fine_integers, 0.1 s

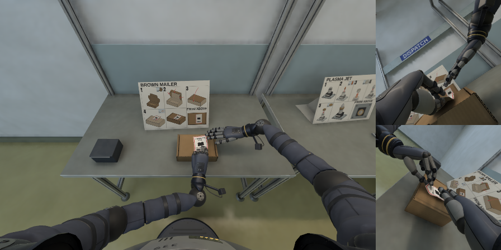R 543 -195 883, 4 25 -97, 17 95 25, 30, tips 55 104 74, 27 144 96, 4 154 102, -17 145 98, -39 121 88. L 483 -82 910, 86 -11 -50, -50 6 -86, 0, tips 16 -39 124, 25 -55 127, 6 -52 127, -10 -42 57, -21 -41 52. Base. Head 0 50. Camera 127 0 1542, 64 0 -77, 0 -100 0
54346,-19488,88305,2693,30867,3998,2957,5526,10414,7433,2663,14378,9643,421,15362,10227,-1749,14451,9781,-3949,12051,8832,48266,-8173,90953,-14992,17030,-9846,0,1581,-3903,12404,2489,-5536,12714,603,-5241,12663,-972,-4228,5686,-2095,-4078,5166,0,0,0,14,8733

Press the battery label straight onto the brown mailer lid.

54359,-17000,87088,2692,30846,3990,2947,5531,10425,7443,2660,14307,9719,425,15368,10238,-1746,14360,9804,-3950,12307,8468,48262,-8179,90948,-15006,17006,-9833,0,1566,-3930,12398,2555,-5814,12734,600,-5227,12654,-980,-4233,5618,-2113,-4094,5163,11,0,-4,7,8730
